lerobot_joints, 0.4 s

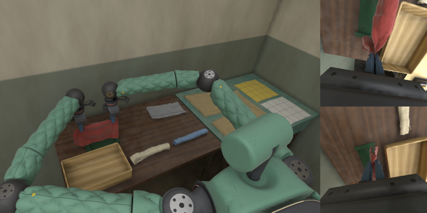R joints 108 -8 -106 72 -67 79 -23, 751 345 202, 1 0 -100, -99 -15 -1, 10. L joints 98 72 -91 104 93 -96 -50, 726 519 202, 0 0 -100, -99 -15 0, 3. Torso joints 591. Camera -224 486 1073, 72 -32 -62, -35 -93 7
{"right_j1.pos": 108.5, "right_j2.pos": -8.3, "right_j3.pos": -105.9, "right_j4.pos": 71.5, "right_j5.pos": -67.3, "right_j6.pos": 78.6, "right_j7.pos": -23.4, "right_grip.pos": 9, "left_j1.pos": 97.6, "left_j2.pos": 71.7, "left_j3.pos": -90.5, "left_j4.pos": 103.7, "left_j5.pos": 93.1, "left_j6.pos": -95.6, "left_j7.pos": -49.5, "left_grip.pos": 3, "t1.pos": 591.2}

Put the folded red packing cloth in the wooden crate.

{"right_j1.pos": 108.4, "right_j2.pos": -11.6, "right_j3.pos": -105.2, "right_j4.pos": 70.2, "right_j5.pos": -67.1, "right_j6.pos": 78.7, "right_j7.pos": -21.3, "right_grip.pos": 5, "left_j1.pos": 97.0, "left_j2.pos": 75.9, "left_j3.pos": -89.7, "left_j4.pos": 104.7, "left_j5.pos": 92.7, "left_j6.pos": -96.3, "left_j7.pos": -52.6, "left_grip.pos": 0, "t1.pos": 591.5}
